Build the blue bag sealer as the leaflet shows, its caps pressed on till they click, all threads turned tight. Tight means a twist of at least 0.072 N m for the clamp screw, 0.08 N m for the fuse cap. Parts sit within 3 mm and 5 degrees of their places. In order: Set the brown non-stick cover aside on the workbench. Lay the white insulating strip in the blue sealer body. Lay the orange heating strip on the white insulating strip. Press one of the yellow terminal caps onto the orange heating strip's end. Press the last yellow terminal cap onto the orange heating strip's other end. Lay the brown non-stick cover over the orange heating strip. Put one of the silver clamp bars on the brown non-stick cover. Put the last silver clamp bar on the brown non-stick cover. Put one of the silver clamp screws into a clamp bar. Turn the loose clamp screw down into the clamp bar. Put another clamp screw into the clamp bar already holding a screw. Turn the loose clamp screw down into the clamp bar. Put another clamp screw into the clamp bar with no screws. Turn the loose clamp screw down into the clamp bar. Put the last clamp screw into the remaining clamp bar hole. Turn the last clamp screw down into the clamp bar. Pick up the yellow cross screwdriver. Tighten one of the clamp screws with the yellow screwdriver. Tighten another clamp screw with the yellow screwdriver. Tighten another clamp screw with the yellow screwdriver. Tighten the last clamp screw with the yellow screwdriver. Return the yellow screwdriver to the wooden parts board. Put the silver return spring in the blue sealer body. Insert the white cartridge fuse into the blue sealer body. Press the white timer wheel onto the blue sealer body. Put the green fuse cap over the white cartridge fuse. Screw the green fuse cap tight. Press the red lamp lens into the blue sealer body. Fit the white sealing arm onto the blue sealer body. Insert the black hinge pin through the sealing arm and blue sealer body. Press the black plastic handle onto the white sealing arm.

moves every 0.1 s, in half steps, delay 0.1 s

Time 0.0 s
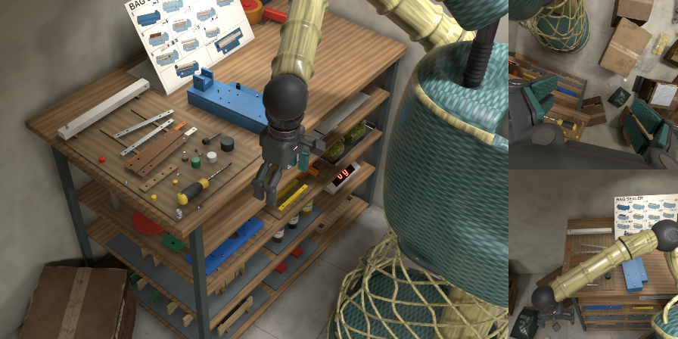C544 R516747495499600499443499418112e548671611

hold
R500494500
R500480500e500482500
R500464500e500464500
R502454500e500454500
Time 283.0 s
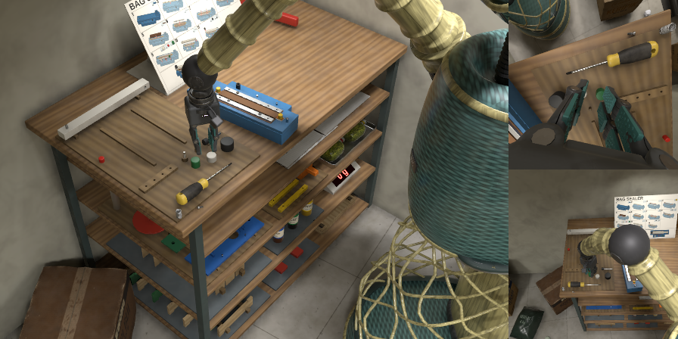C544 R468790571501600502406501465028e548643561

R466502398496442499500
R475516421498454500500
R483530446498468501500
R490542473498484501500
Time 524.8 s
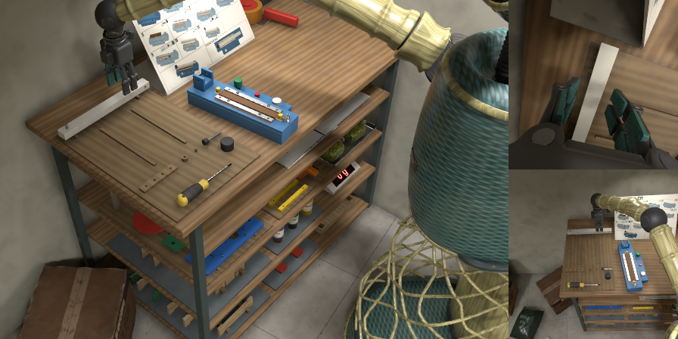C544 R402797647500600501577501436053e515695639

R500542498
R502526500500502500500
hold
hold
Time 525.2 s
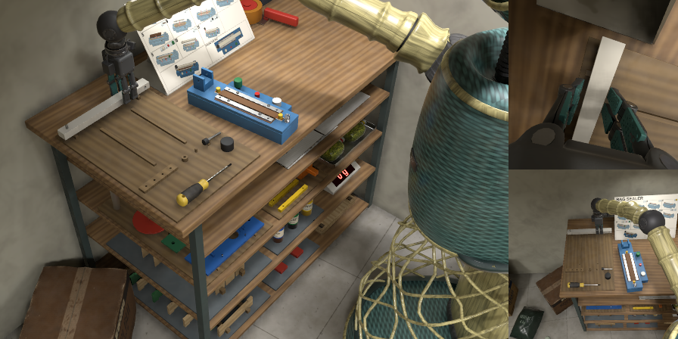C544 R402805647500600501576500435043e513700639

R500496498500500500474
hold
R500500498
hold
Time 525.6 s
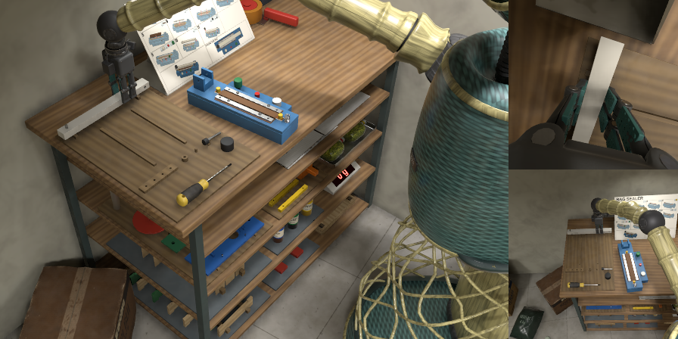C544 R402805647500600501576500435030e513700639

hold
hold
R500490498
R500478498
R500456492500496500500
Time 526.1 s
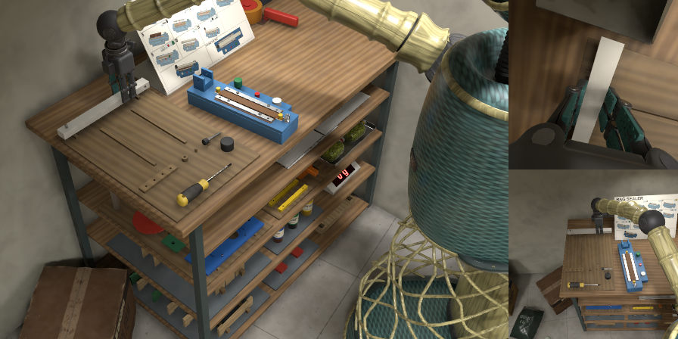C544 R402804647501600501576500435030e513699638

R504436484500490502500
R508418469500482502500
R511412457500472500500e523444500
R516422446500464500500
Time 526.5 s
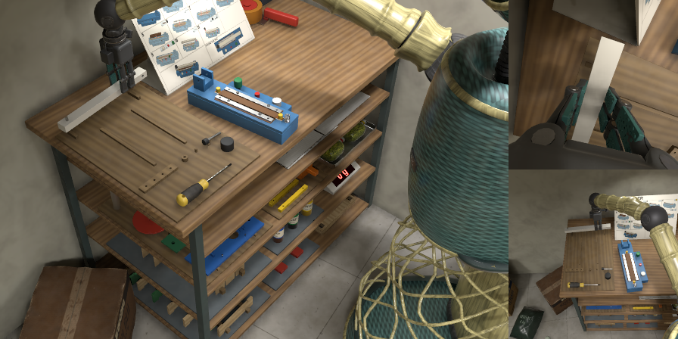C544 R403790643500600502582501443030e516691638

R524440444498458500500
R534462447498454500500
R540478455498452500500
R547490462498452500500
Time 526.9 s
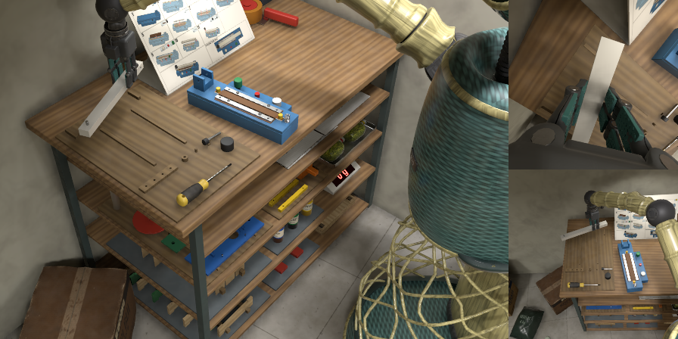C544 R409780632500600502596501473030e521680638

R552496472498454500500
R561498480498454500500
R567496486498454500500
R576496494499454498500
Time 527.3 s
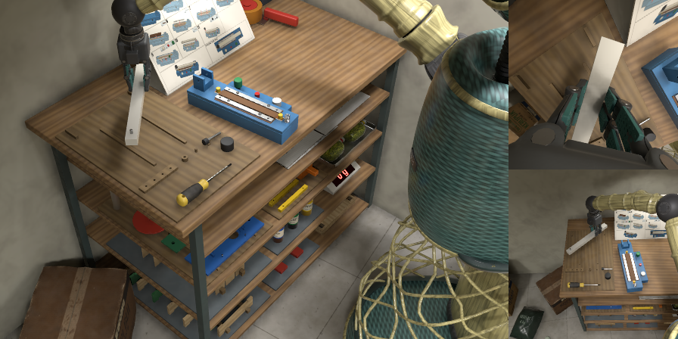C544 R423779626499600503599500513030e531670645

R582496502499454498500
R588498510499454498500e562478565
R595498518499454498500e570484574
R602498528499452498500e577484577
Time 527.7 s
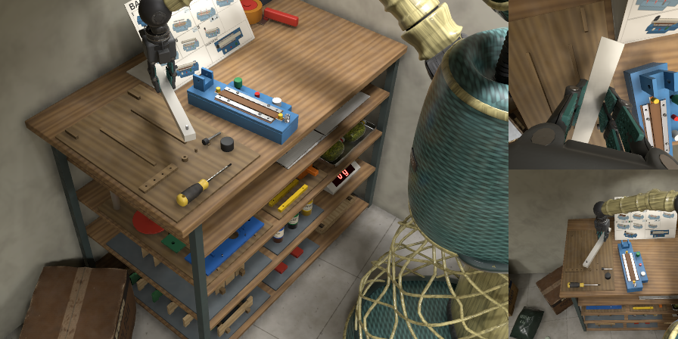C544 R439779628499600503591500543030e540665654

R609496536499454498500e585486581
R613496541499456498500
R614498546499456498500
R600498544499464498500
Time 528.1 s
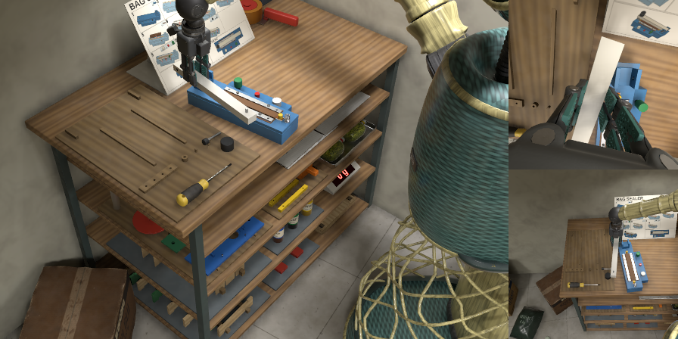C544 R462778636498600503570499571030e559661671

R581500537499474496500
R550510523499484496500
R524518512
R507516506500498498500
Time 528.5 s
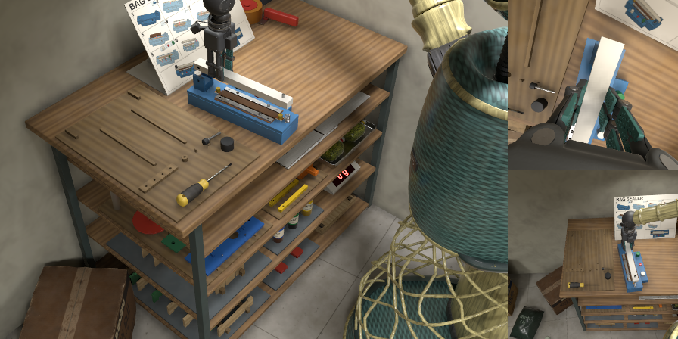C544 R476780643498600502556499583030e574662683

R501508502
R502502500
R502500499499502498500
R500500498
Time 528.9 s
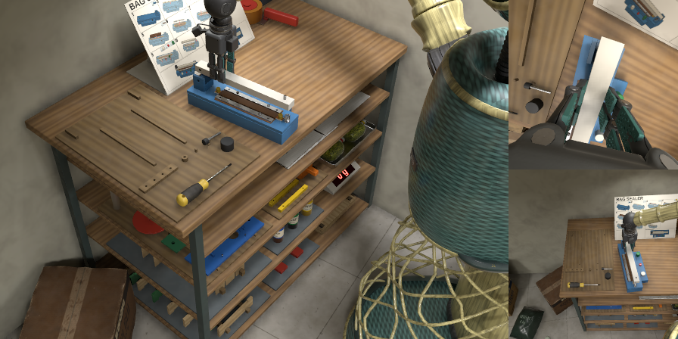C544 R477782644499600503555499583030e574663684

hold
hold
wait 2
R500498498503498497500
R499498498505498495500
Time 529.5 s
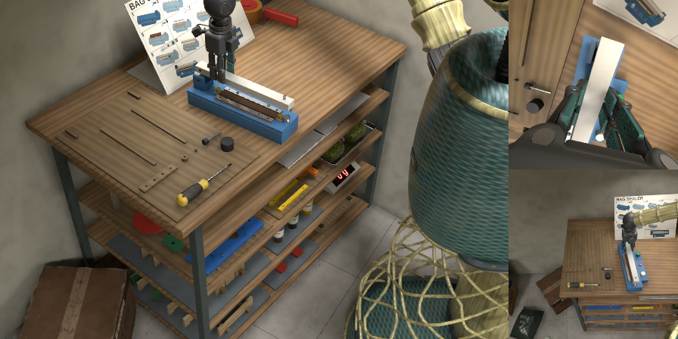C544 R477782644499600502556498583030e573663683

R497500495510500492500e474488473
R497502495515500489500
R499504496513500491500
R499504496508500494500
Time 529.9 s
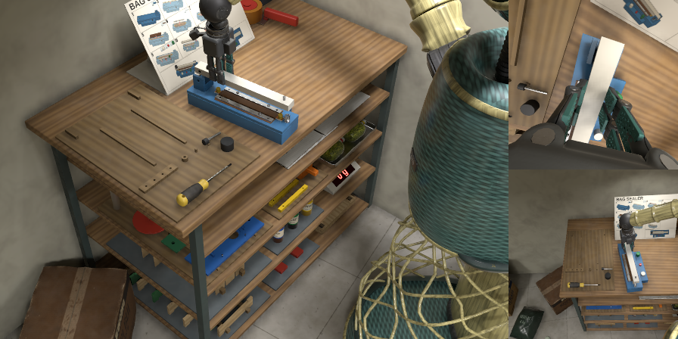C544 R476783643504599510555490583030e568661678

R502504499
R502504500
R499502498
R498498493
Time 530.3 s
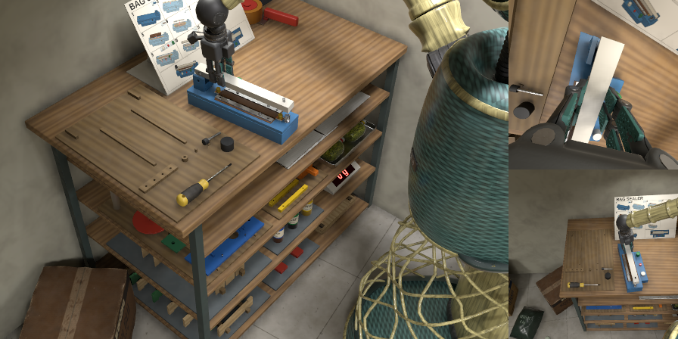C544 R476784643506599513555485582030e565660675

R499500496493500502500
R502500499488500507500
R504502501485498511500
R503502503485500509500
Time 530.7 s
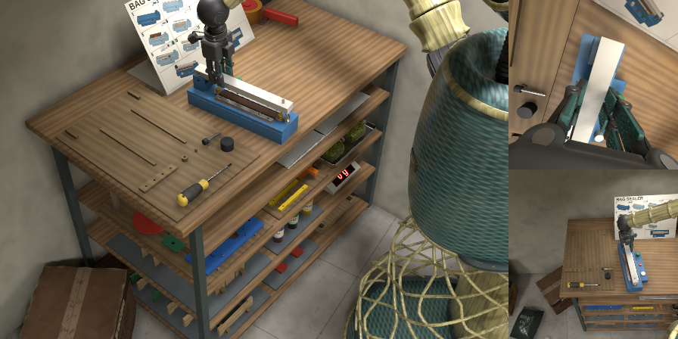C544 R476784643502600508555492583030e569662680

R501502502488500505500
R502500500
hold
R500498498
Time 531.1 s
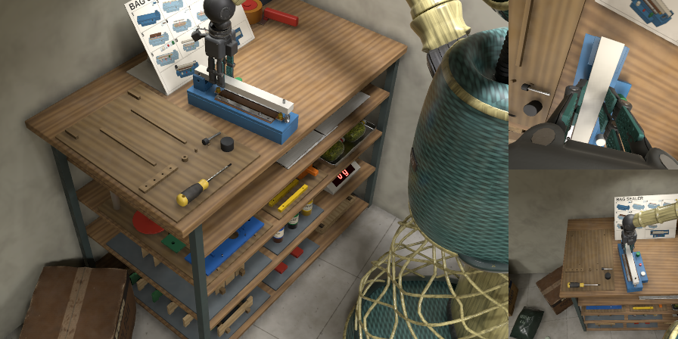C544 R476785644499600502555499584030e572665684

hold
hold
R502502500
R500506500e499508504
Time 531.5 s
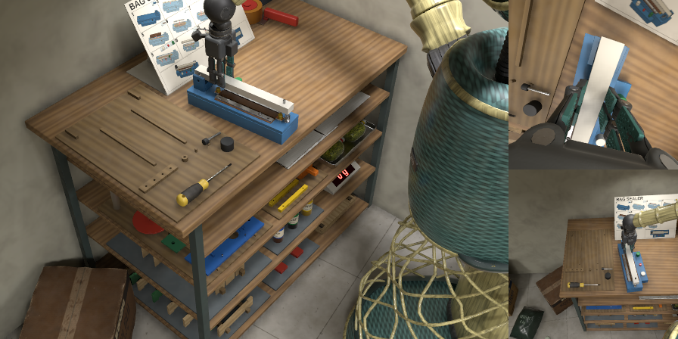C544 R477785644499600502555499583030e572665684

R500510498e497510505
R502514499
R502512499
R502510499
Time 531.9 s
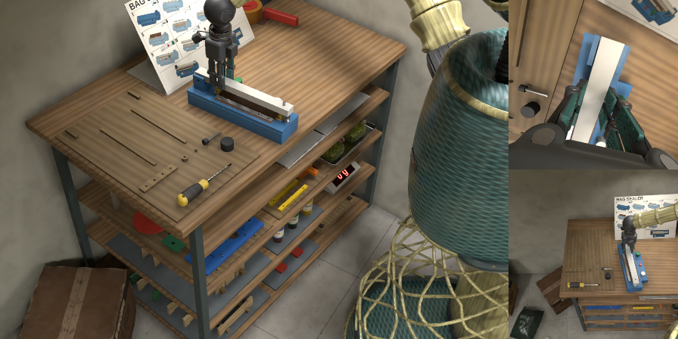C544 R477788644499600502555499583030e571666685

R500504498
R500502500
R500500500
R500500498500502500500
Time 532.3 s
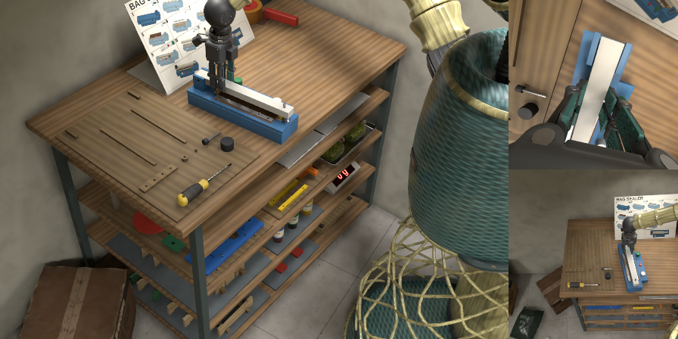C544 R477789644499600501555499584030e570667685

R500500498
hold
R500502500500500500512
hold
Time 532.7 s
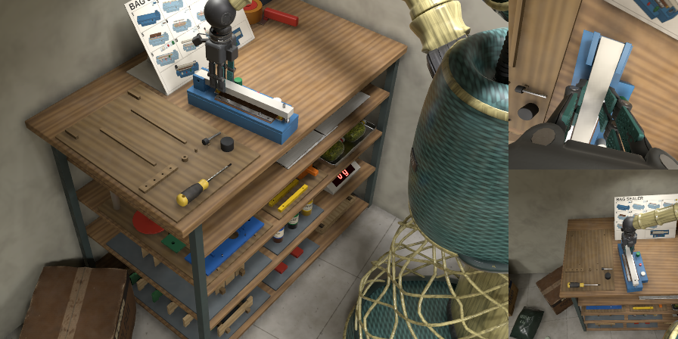C544 R477790644499600502555499583031e570667684

hold
hold
hold
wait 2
R500476498500500500491
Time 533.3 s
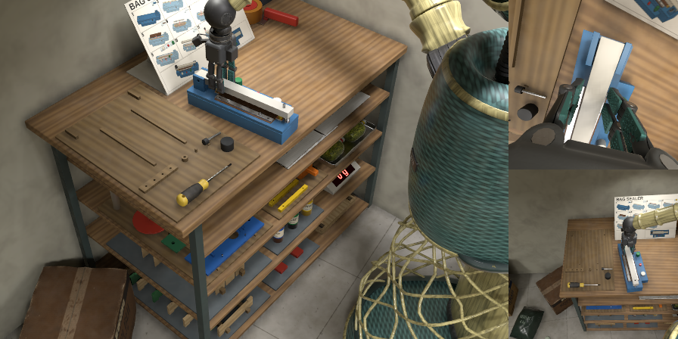C544 R477790644499600501556499583042e570667685

R501456496500502500500
R499454487500512500500
R492468473500524498500
R483486452499544498500e471474460
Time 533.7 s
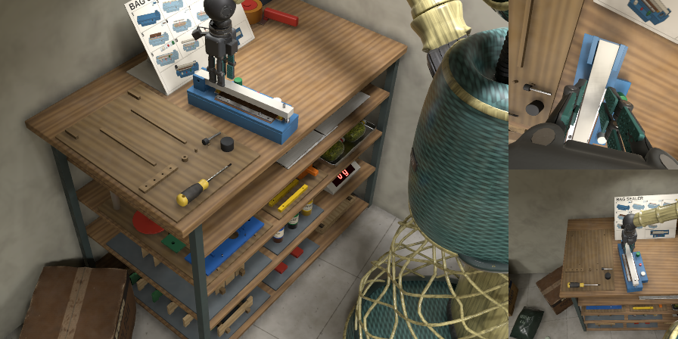C544 R477783643499600501559500581033e573664684

R480496433495564497500
R477500420495580497500
R473498411495588497500
R472498406492590498500
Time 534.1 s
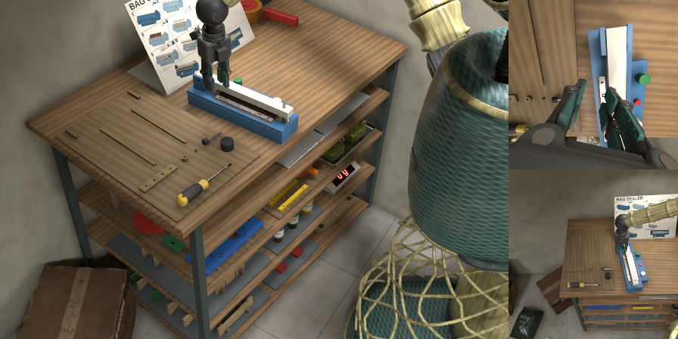C544 R473781630501600499588500548033e564657671

R472498408492590500500
R473500413491590502500
R473502413491588502500e468466405
R475510419493578502500e470474408
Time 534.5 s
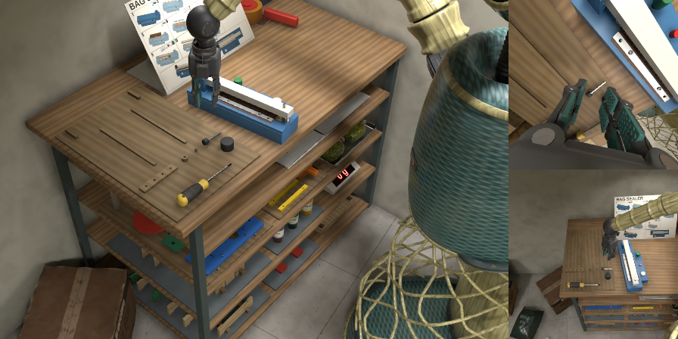C544 R467782610498600493599501483033e555648650

R481524435495564503500
R488548460495544503500
R493566478497526503500
R498560493
